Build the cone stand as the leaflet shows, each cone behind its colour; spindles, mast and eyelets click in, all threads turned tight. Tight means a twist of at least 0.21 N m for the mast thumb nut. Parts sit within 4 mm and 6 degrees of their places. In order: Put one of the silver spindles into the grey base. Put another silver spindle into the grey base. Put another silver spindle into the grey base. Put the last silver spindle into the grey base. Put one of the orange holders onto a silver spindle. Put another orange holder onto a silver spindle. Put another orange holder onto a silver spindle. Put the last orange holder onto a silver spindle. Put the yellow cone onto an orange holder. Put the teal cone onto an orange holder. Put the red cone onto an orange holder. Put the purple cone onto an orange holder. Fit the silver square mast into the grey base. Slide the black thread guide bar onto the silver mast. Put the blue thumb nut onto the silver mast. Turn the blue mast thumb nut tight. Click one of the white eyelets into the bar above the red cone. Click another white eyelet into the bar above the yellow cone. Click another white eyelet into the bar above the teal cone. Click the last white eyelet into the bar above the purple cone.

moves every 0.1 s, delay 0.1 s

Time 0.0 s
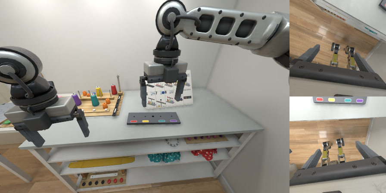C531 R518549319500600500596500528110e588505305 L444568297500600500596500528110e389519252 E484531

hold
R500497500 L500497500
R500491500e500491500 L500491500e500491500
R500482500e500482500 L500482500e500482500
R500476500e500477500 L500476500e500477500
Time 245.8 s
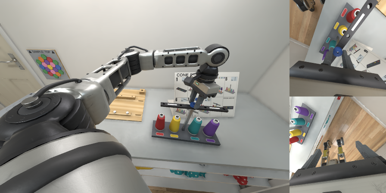C538 R593546255500600500565500424110e610502186 L561580333500600499492501600028e490535345 E549538

L500500500500506500500
hold
hold
L500500500500500500511
hold
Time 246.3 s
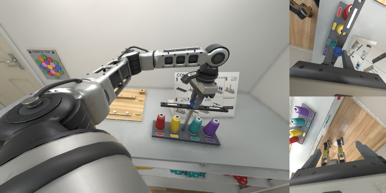C538 R593546255500600500565500424110e610502186 L561580333500600499497501600028e490535345 E549538

hold
hold
L500500500500487500500e500498500
L500500500500466500500
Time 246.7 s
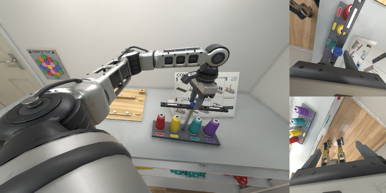C538 R593546255500600500565500424110e610502186 L561580333500600499495501600039e490535345 E549538

L500500500500450500500
L500500500500445500500e499497500
L500500500500445500500
L500500500500445500500
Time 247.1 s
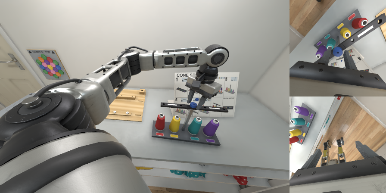C538 R593546255500600500565500424110e610503186 L561580333500600499431500572039e490534345 E549538

L500500500500444500500
L500500500500444500500e500498500
L500500500500444500500
L500499500500444500500
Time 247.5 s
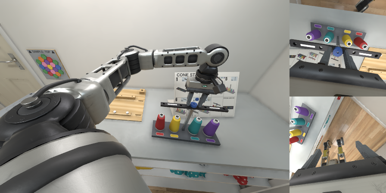C538 R593546255500600500565500424110e610502186 L561580333500600499400501509039e490534345 E549538

L500500500500445500500
L500500500500445500500e499496500
L500500500500444500500
L500500500500444500500
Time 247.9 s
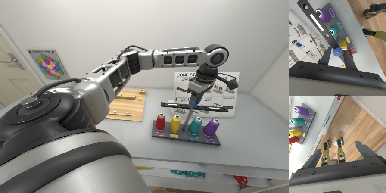C538 R593546255500600500565500424110e610502186 L561580333501600500426501433039e490533345 E549538

L500501499500445500500
L500500500500445500500
L500500500500444500500e500499500
L500500500499444500500
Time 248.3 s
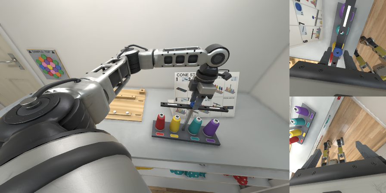C538 R593546255500600500565500424110e610502186 L561580333501600501498501400039e490533345 E549538

L500500500499445500500
L500500500500444500500e499499500
L500500500500444500500
L500500500500445500500
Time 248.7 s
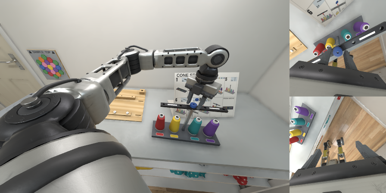C538 R593546255500600500565500424110e610503186 L561580333500600501579500439039e490533345 E549538

L500500500500445500500e499497500
L500500500500444500500
L500500500500444500500
L500500500500444500500
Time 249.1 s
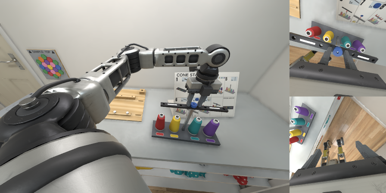C538 R593546255500600500565500424110e610502186 L561580333500600500600500506039e490532345 E549538

L500500500500444500500e499497500
L500500500500445500500
L500499500500457500500
L500500500500478500500
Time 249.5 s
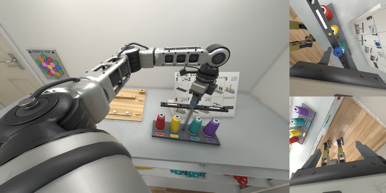C538 R593546255500600500565500424110e610502186 L561580333499600500557501582039e490532345 E549538

hold
hold
hold
L500500500500500500461
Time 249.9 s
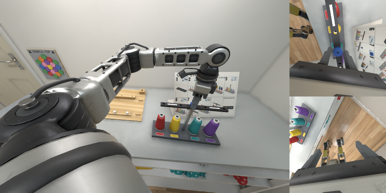C538 R593546255500600500565500424110e610502186 L561580333499600500547501588039e490532345 E549538

hold
hold
hold
L500500500500513500500
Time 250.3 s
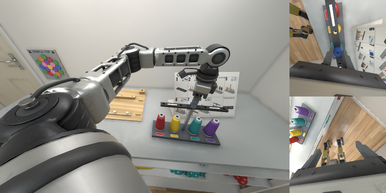C538 R593546255500600500565500424110e610502186 L561580333499600500547501588029e490532345 E549538

L500500500500535500500
L500500500500550500500
L500500500500554500500e500499500
L500500500500555500500
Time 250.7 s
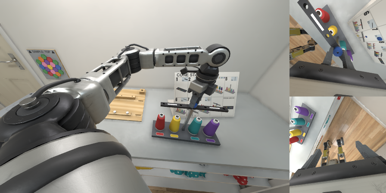C538 R593546255500600500566500424110e610502186 L561580333499600500590501543029e490533345 E549538

L500500500500556500500
L500500500500556500500
L500500500500556500500e500500500
L500500500500556500500
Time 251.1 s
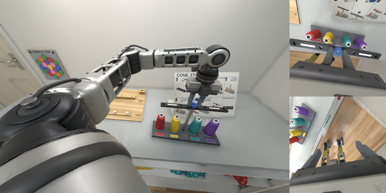C538 R593546255500600500565500424110e610503186 L561580333499600501596501473029e490534345 E549538

L500500500500556500500
L500500500500555500500e500499500
L500500500500555500500
L500500500500556500500
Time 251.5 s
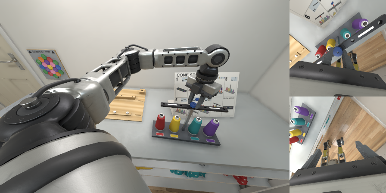C538 R593546255500600500565500424110e610503186 L561580333500600501536501407029e490533345 E549538

L500500500500556500500
L500500500500556500500e500498500
L500499500500556500500
L500499500500556500500
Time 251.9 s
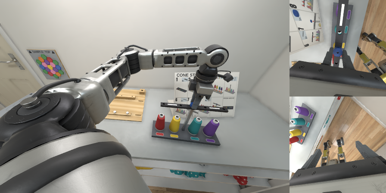C538 R593546255500600500566500424110e610503186 L561581333501600500456501410029e489534345 E549538

L500499500500556500500
L500499499500556500500
Re500501500 L500499499500556500500e501498500
L500499499500556500500
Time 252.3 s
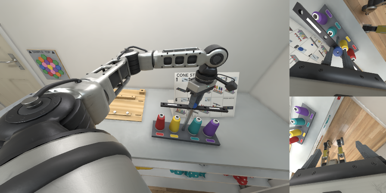C538 R593546255500600500565500424110e610503186 L561580333501600499405501470029e489534345 E549538

L500500500501557500500
L500500500500481500500
hold
hold
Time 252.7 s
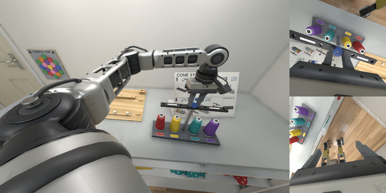C538 R593546255500600500565500424110e610503186 L561580333501600500402501479027e490535345 E549538

hold
hold
L500500500500513500500
L500500500500525500500e499496500
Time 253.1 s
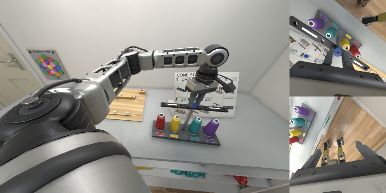C538 R593546255500600500565500424110e610503186 L561580333501600500403501475027e490535345 E549538

L500500500500520500500
hold
hold
L500500500500521500500
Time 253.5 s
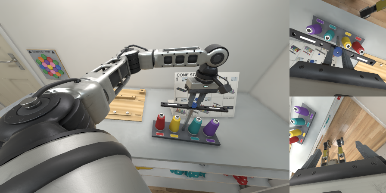C538 R593546255500600500565500424110e610503186 L561580333501600500400501496027e490534345 E549538

L500500500500537500500
L500500500500529500500
hold
hold
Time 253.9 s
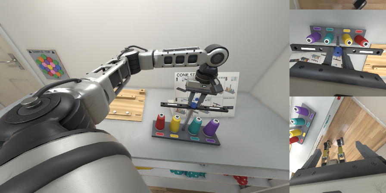C538 R593546255500600500565500424110e610503186 L561580333500600499405500530027e490534345 E549538

hold
L500500500500521500500
L500500500500537500500
L500500500500529500500
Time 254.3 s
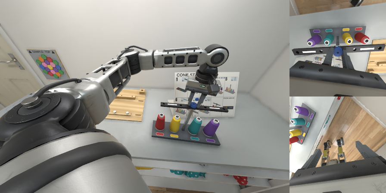C538 R593546255500600500565500424110e610503186 L561580333500600499415500553027e490535345 E549538

L500500500500513500500
hold
hold
L500500499500503500513
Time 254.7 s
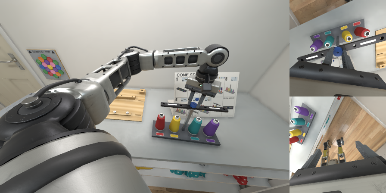C538 R593546255500600500565500424110e610503186 L561580333500600499421500561027e490535345 E549538

hold
hold
hold
L499500501500497500500
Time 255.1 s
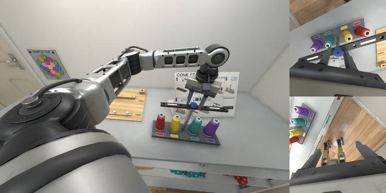C538 R593546255500600500565500424110e610503186 L561580333500600499422500563040e490535345 E549538

L499500501500480500500
L500500500500463500500e500498500
L501500500500455500500
L500500500500453500500
